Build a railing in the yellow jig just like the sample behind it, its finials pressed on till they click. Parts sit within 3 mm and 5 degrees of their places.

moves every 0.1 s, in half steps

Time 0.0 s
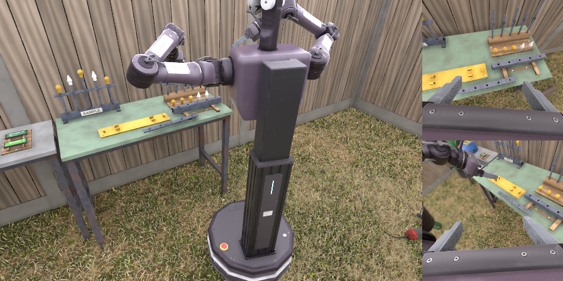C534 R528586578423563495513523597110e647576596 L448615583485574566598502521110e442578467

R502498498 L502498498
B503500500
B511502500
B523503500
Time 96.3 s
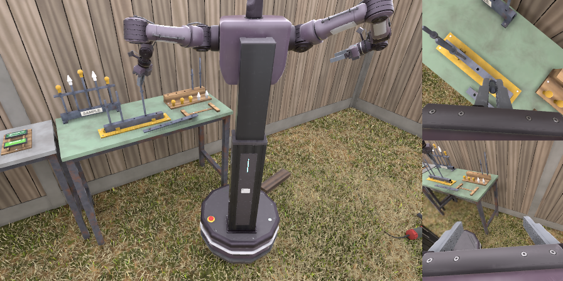C534 R666610608426550546553500585110e658536523 L397647608465592517544500590011e425557527

L500522500
L500524500
L500530498
L500532498
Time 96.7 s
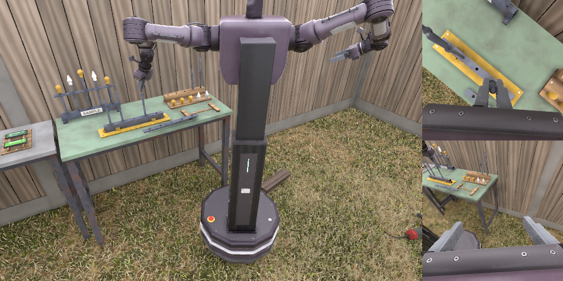C534 R666610608426550546553500585110e658536523 L397654608465592517544500590011e424557529

L500530498500498500500
L500526498
L500514498e495510505
hold
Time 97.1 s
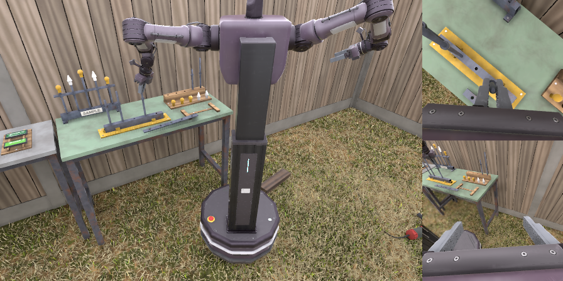C534 R666609608426550546553500585110e658536523 L397658608465592517543500590011e423558531

hold
hold
L500500498500500500525
hold
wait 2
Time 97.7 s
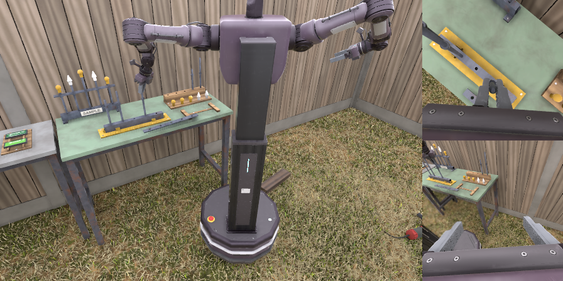C534 R667610608426550546553500585110e658536523 L397658608465592517543500590016e423559531

hold
hold
L500496500
L500478500
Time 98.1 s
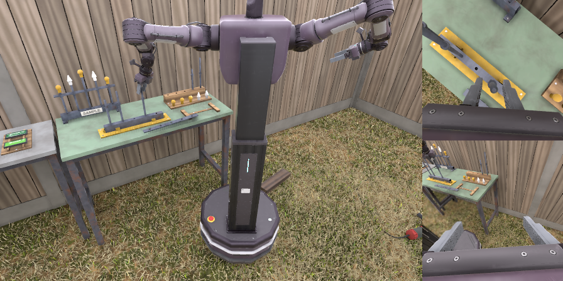C534 R666610608426550546553500585110e658536523 L397657608465592517543500590036e423559531

L500458498
L504438501500502500500
L509428509500504500500
L526450539500512500500
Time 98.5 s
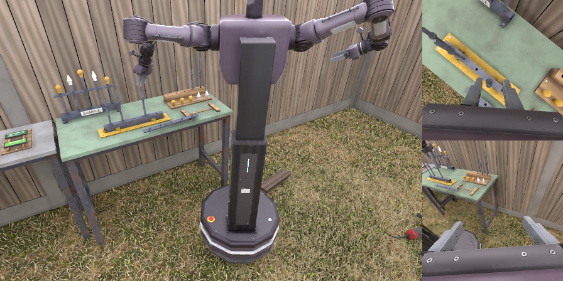C534 R666610608426550546553500585110e658536523 L398645609465592517545500589036e425557528

L546480570500520500500e475522545
L555494586500524500500
L557498590500524500500
L557498586500524500500
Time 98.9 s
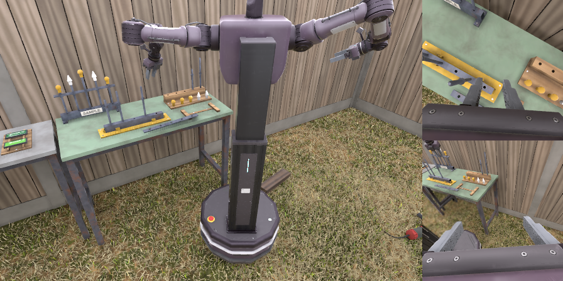C534 R666610608426550546553500585110e658536523 L410643627469592523559500581036e419562540

L557496586500522500500
L558496584500522500500
L556498582500524500500
L556500582500524500500
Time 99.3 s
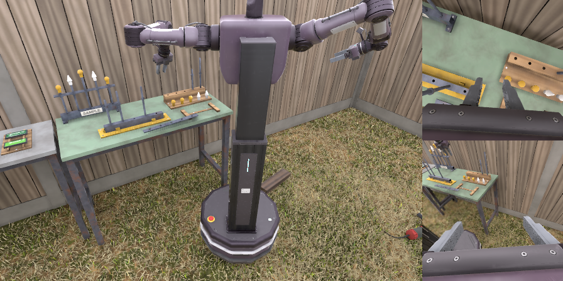C534 R667610608426550546553500585110e658536523 L422642646473592528573500569036e415568559

L558502584500524500500
L560504584502524500500
L560506582502524500500
L560506582502524500500
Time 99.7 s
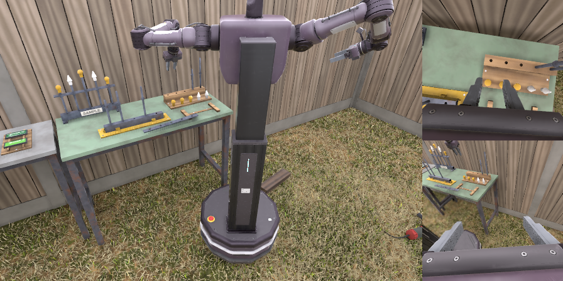C534 R667610608426550546553500585110e658536523 L437644668480592533585500552036e417576578

L560508580500522500500
L560512580500522500500e528518577
L560514580502524500500
L558514580502524500500
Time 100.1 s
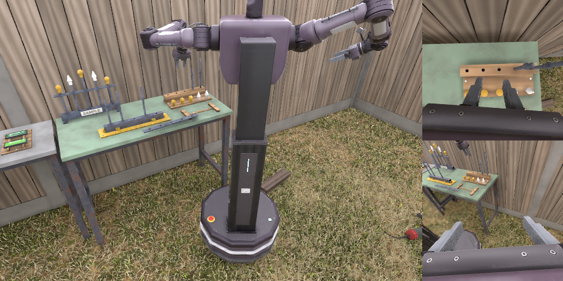C534 R667610608426550546553500585110e658536523 L449646684485592536592500538036e424581595

L559516576500524498500
L557518574502522498500
L554518567502520500500
L543514551502516500500
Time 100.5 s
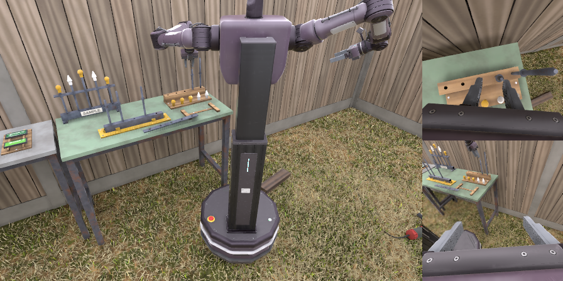C534 R667610608426550546553500585110e658536523 L462651701491592538598500522036e434584609

L527508533502512500500
L510504514
hold
hold
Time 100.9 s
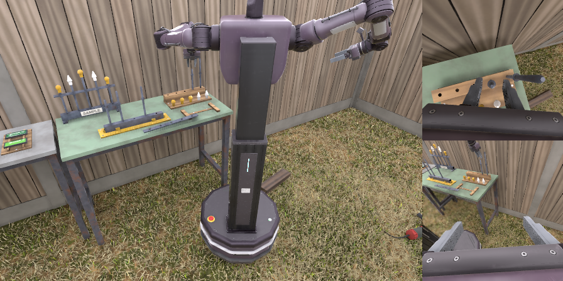C534 R667610608426549546553500585110e658536522 L466652706493592539599500517036e437585613

hold
hold
hold
L500514498
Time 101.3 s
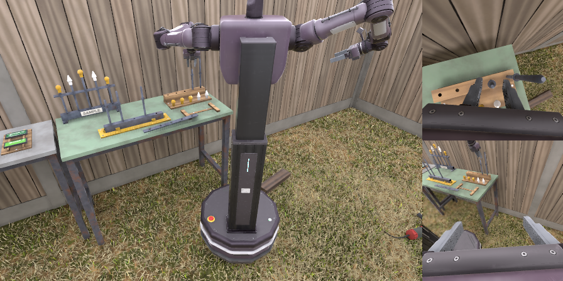C534 R667610608426549546553500585110e658536523 L466652706493592539599500517036e437585613

L500528498
L499540496
L498544498
L498540498
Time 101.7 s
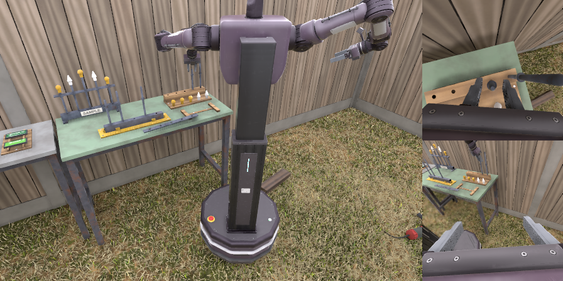C534 R667610608426549546553500585110e658536523 L466660706493592539599500517036e438588613

L498528498
L499514496
hold
L498498498
L498500498500500500464
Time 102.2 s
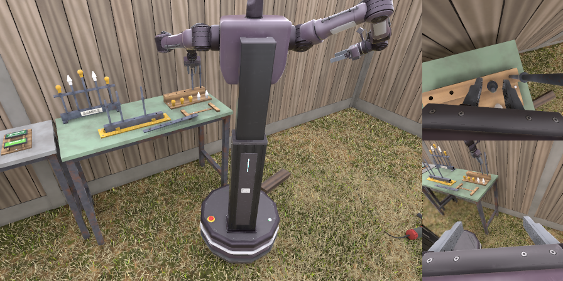C534 R667610608426549546553500585110e658536523 L466664706493592539599500517036e438589612

hold
hold
hold
hold
